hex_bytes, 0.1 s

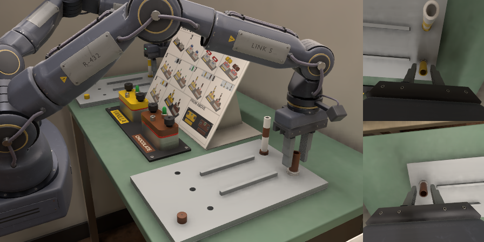R 248 400 656, -1 100 0, -88 0 -47, 36. L -87 401 1292, 0 100 0, 89 0 46, 36. Base. Camera 439, 0 42 91, 100 1 0

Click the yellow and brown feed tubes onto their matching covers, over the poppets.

800800800800800800AB9800800800800800800AB9800800800
